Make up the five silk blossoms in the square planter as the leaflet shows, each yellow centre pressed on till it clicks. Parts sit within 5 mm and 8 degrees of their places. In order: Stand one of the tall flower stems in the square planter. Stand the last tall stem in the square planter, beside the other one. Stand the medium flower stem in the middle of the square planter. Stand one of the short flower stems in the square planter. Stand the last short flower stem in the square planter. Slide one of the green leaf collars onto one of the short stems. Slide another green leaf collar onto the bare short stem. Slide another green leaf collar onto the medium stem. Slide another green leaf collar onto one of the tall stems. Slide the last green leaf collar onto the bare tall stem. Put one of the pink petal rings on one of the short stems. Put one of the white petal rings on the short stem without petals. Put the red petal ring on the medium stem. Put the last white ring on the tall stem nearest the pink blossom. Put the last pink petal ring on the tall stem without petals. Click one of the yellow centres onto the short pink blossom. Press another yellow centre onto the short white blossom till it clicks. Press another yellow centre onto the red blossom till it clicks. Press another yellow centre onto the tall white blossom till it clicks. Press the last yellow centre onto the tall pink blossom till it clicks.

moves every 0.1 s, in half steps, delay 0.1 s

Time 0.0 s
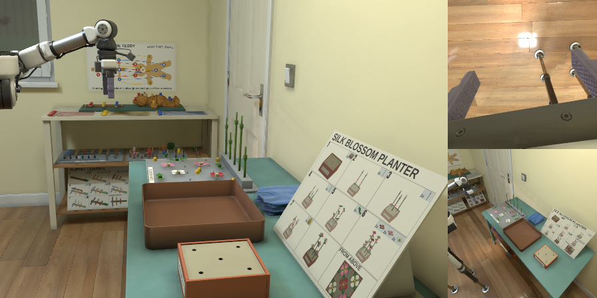C513 R395546643500600500538500408110e311520641

hold
R500494500
R500480500e500482500
R500464500e500464500
R500454500e500454500
R500454500e500456500
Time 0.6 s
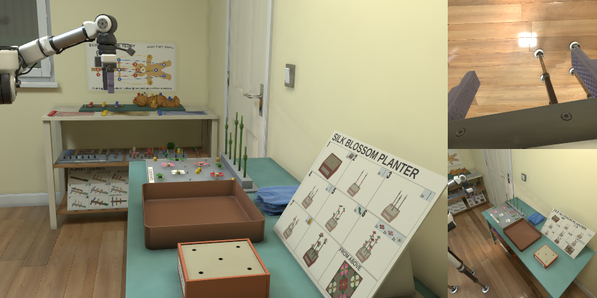C513 R395540643500600500538500408110e311516641

R500462500e500460500
R500476500e500470500
R500490500
hold
hold
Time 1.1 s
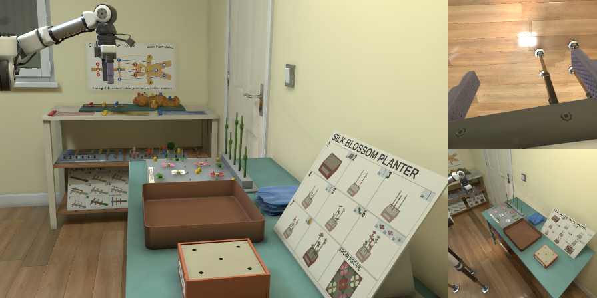C513 R395533643500600500538500408110e311507641

hold
hold
B505499497
B517496490
R503502501 B531491482
B543488474
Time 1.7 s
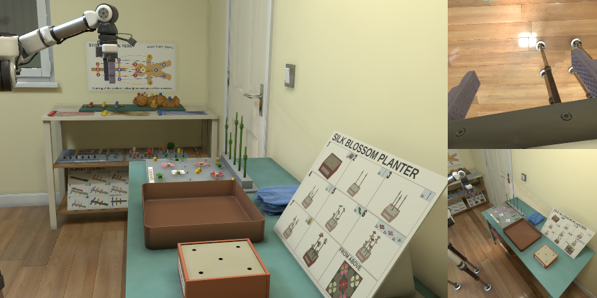C513 R398533642500600500537499407110e315508642

B552485469
B557484466
B558483465
B555484466
B550486470
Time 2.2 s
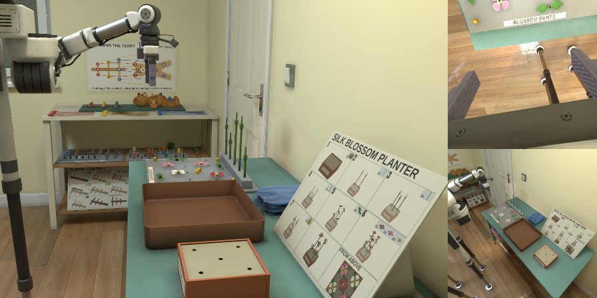C513 R439533631500600499526500403110e356508640

B541489476
B529492482
B515496490
hold
hold
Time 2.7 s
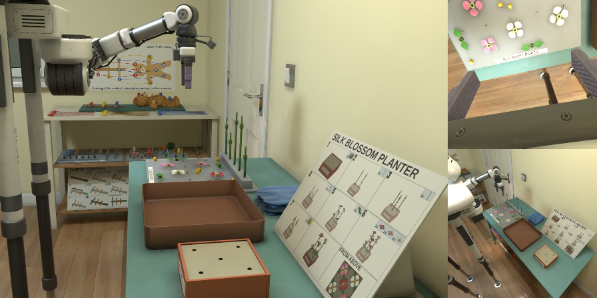C513 R468534620499600500518500402110e385507636

hold
hold
hold
hold
hold
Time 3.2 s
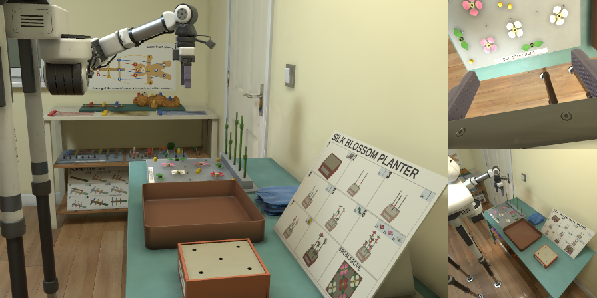C513 R467533620500600500518500402110e384508636

R518496500500498500460e510476497
R541492497500496500460e523448492
R565496495500492500460e544434489
R585504494500490500500e567450490
R599512496502488499500e584476492
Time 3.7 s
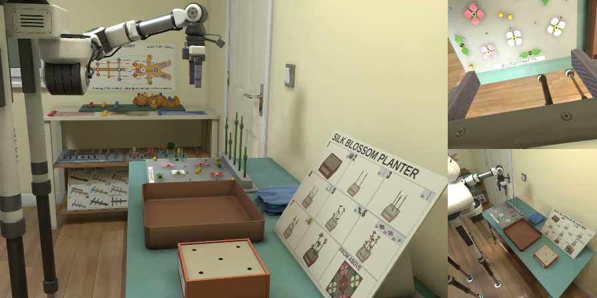C513 R477533619499600499522500403103e390499634

R605522495501488497460
R605528495501488497460
R603532494501488497460
R594536494502488499467
R583536495500490500500
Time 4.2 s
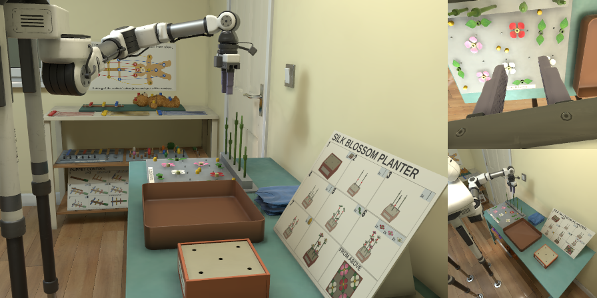C513 R505539618500600500533500406031e415497631

R563530496
R541522497501498497500
R520512499
R506504499
R502502499
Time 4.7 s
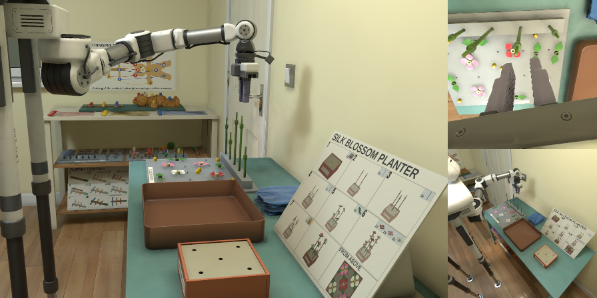C513 R517545617500600500537500407020e428500627

hold
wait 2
R499508503498500501500
R497518504
R496530505496500502500
R497540506
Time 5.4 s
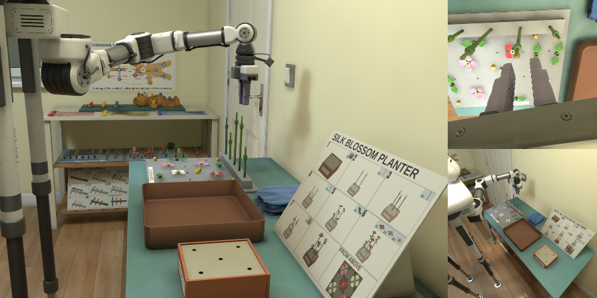C513 R517548618500600499537499407020e428501628

R497546506498500501500
R497548504498500501500
R499544503
R499538503
R500526500
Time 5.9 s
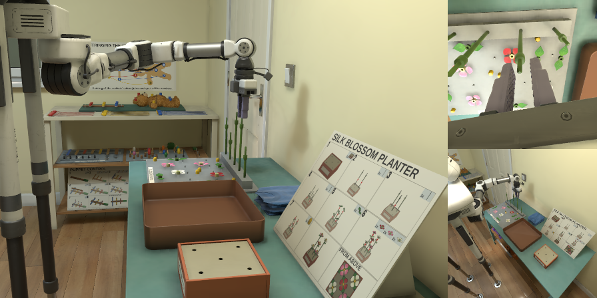C513 R516560619499600497537498407020e427507629

R500516500500500500480
R500510500
hold
hold
hold
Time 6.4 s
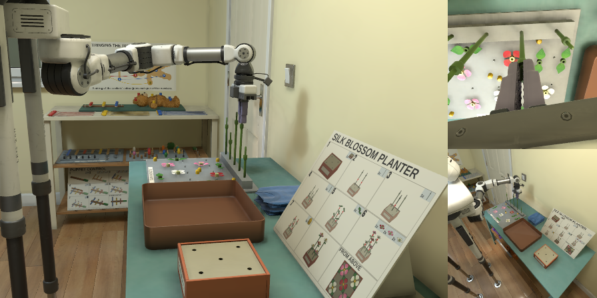C513 R516563619499600497537498407005e427510630

hold
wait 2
R500494500
R500486500
R500474500
R502464499
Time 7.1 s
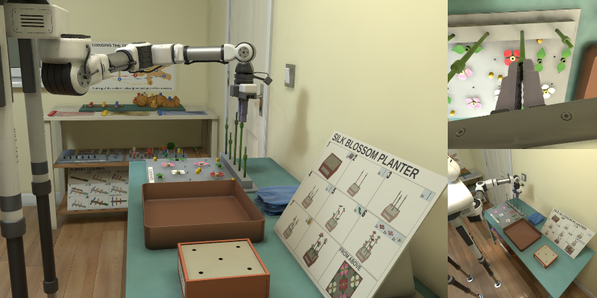C513 R516562619498600498537498407004e427509630

R502458499
R500458500
R500468500
R501480502
R501490502
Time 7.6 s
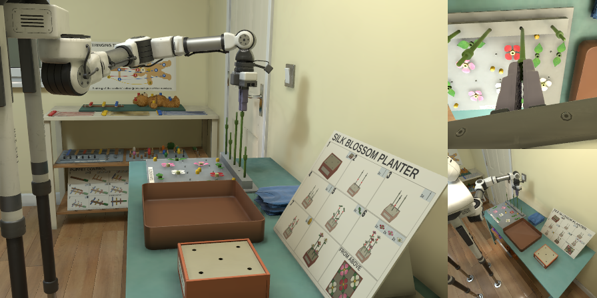C513 R516552619499600497537498407004e428504629

hold
hold
hold
R493498483
R485494463
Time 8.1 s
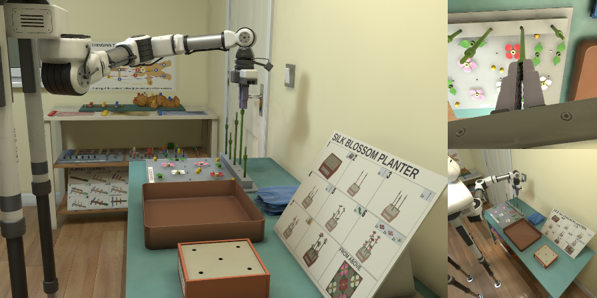C513 R516551619499600497537498407004e428503629

R478488437
R475484418
R477484404
R480486397
R485486393
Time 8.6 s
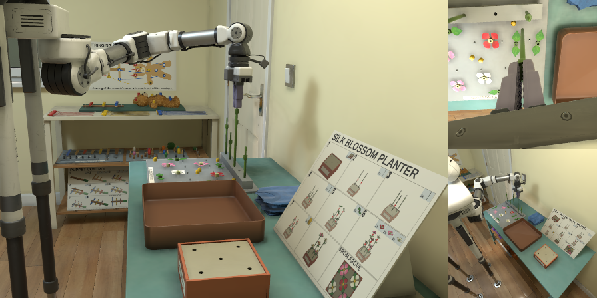C513 R510547598499600498537498407004e426501629

R489486393
R493488391500500500500
R494490393
R495490392
R496490394e550476462
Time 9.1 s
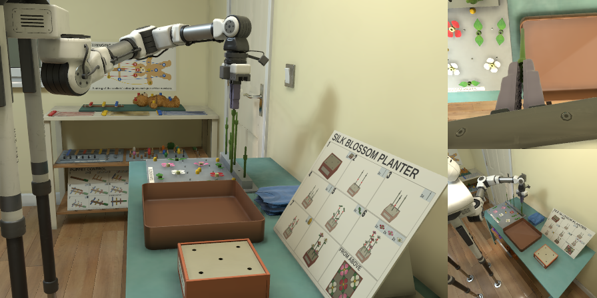C513 R507544569499600498537499407004e434496624

R498492393500500500500
R500492392
R503492393
R503492393
R503494393
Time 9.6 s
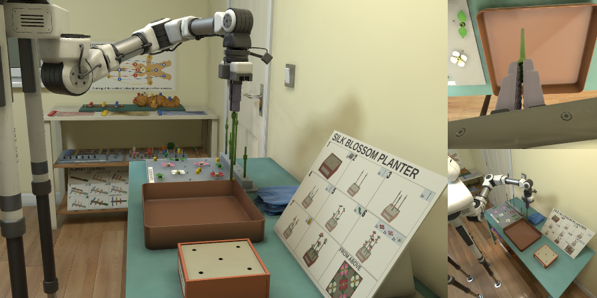C513 R507542540499600499537499407004e449491611

R503494393
R504496392
R505496393502500499500
R505496393e556514421
R504498392e554522418
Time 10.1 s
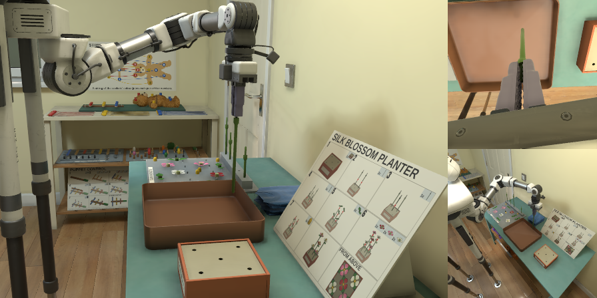C513 R508540511499600500537500407004e464488592

R507500393
R507498393
R504500392
R504502392
R507504393499500498500
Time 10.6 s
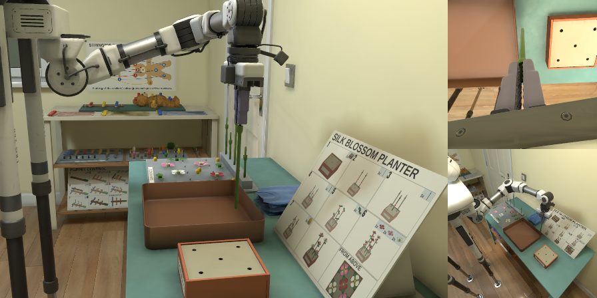C513 R509540482498600500537501407004e476490567

R507504393
R507506393
R506508395
R506510402
R504512412
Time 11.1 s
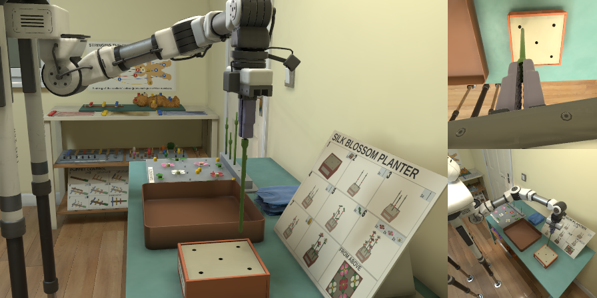C513 R511542453499600500537501407004e479493539

R502512436
R503508458
R502504478
hold
hold
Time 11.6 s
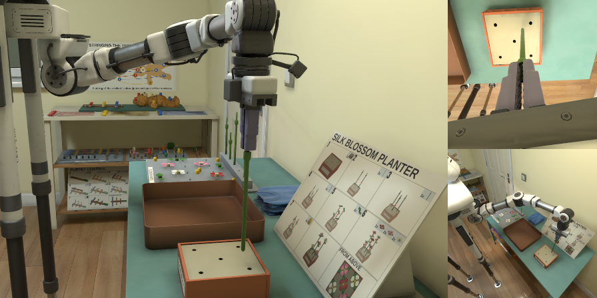C513 R511544440499600500537500407004e477496522

R500500500
hold
R500500500502500499500
R502502499
R504508491
R508516485
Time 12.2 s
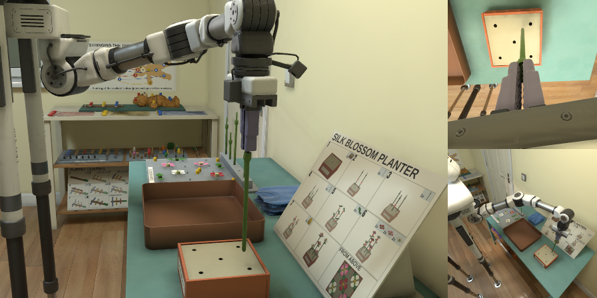C513 R512545439500600501537501407004e477496521

R512522480
R512524480
R508520485
R504514491
R503510496
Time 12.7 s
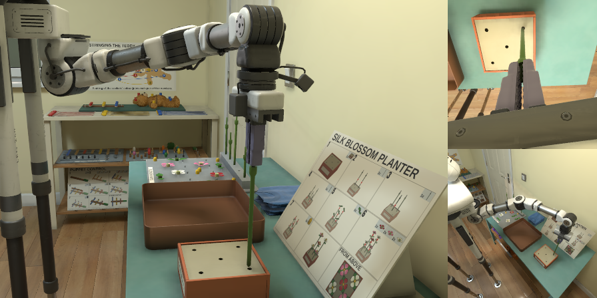C513 R514550435499600501537501407004e476500515

R502508499
R500512500
R500516500
R500512500
hold
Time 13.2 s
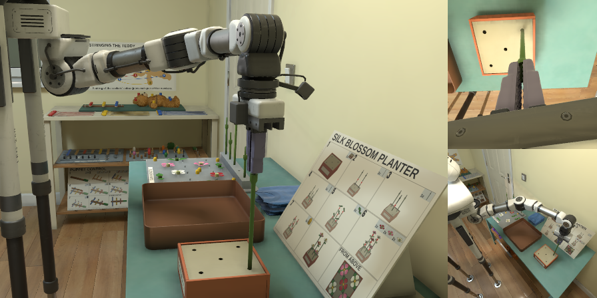C513 R514554434500600501537501407004e476501515

hold
R500506500
R500514500
R500524500
R500528500
R500526500
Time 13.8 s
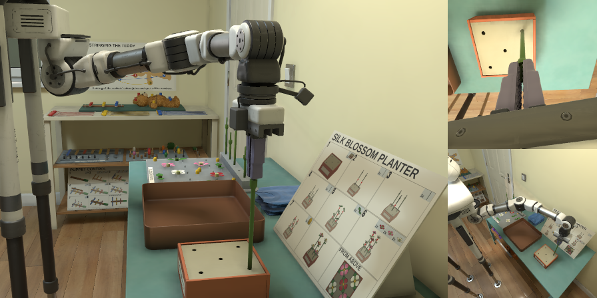C513 R514557434500600501537501407004e476503516

R500522500500500500515
R500516500
R500510500
hold
hold
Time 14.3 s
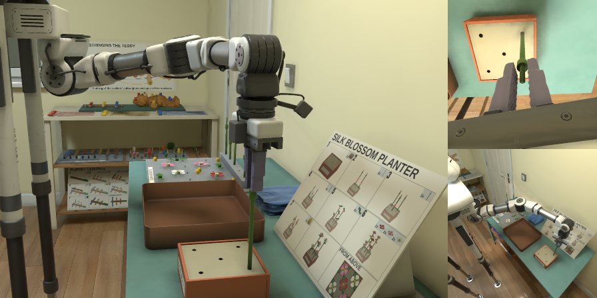C513 R514562434500600501537501407020e477505516

hold
hold
hold
hold
hold
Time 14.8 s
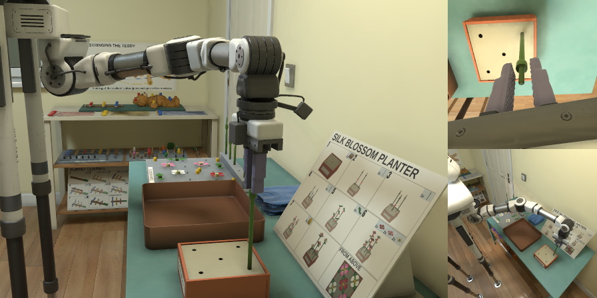C513 R514562434500600501537501407019e477505516

R500480500
R501462502
R499458507
R500462518
R500470543502498499500
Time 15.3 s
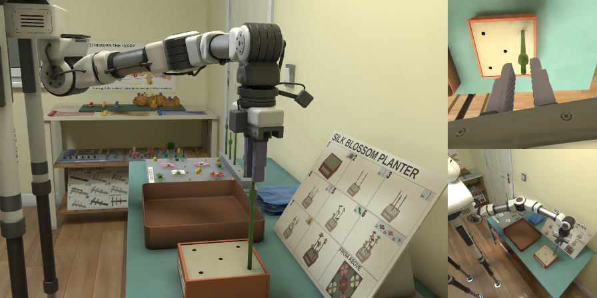C513 R514556435500600501537501407019e476502516

R498480569
R498486591500498500500
R498488605
R498488609501498502500
R498490609501496502500
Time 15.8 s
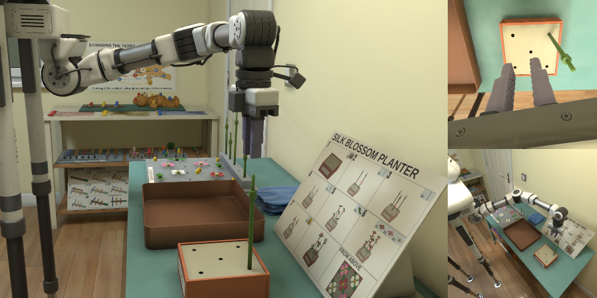C513 R514550454501600501538501408019e480497537

R496492610
R497494612501498502500
R498494609500496500500
R498494609e472488598
R497494612501498502500e466488595
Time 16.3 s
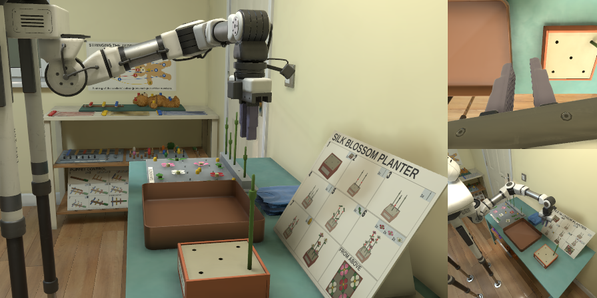C513 R514548484501600501541500409019e477494566

R497494612501498502500
R498498609501496502500
R498498609
R498498609501498502500
R498498609500496500500
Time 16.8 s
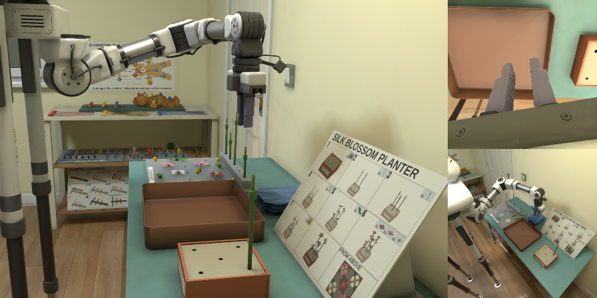C513 R513546514500600501543500410019e467492591

R498498609
R496498610501498502500
R496498610501498502500
R498500609500498500500
R498502609500496500500
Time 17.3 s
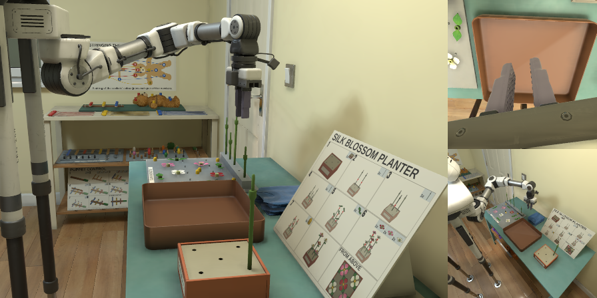C513 R512546544500600500545500411019e452494610

R498502609
R499502611503498501500
R499502611502496499500
R498504609
R498504609500498500500
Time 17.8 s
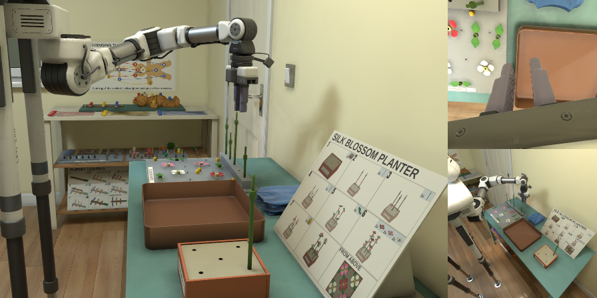C513 R512546574500600500548500412019e437498622

R498506609501498502500
R498506609501496502500
R498508609
R496510610502498499500
R498512609502496499500
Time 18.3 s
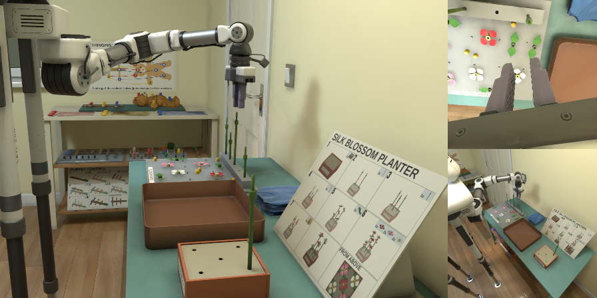C513 R512548603500600500550500413019e426501629

R499514606
R498516600
R499518589500498500500
R499514568
R501510545
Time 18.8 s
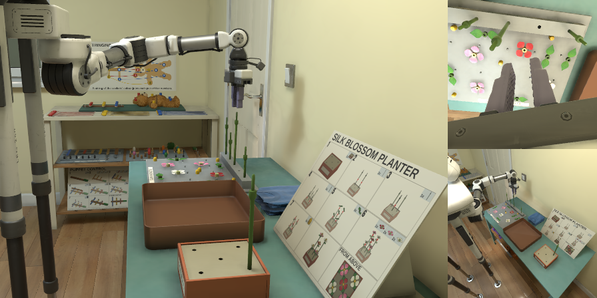C513 R511552631500600499552500414019e422505631

R500506522
R499504507502500499500
hold
R500500500
hold
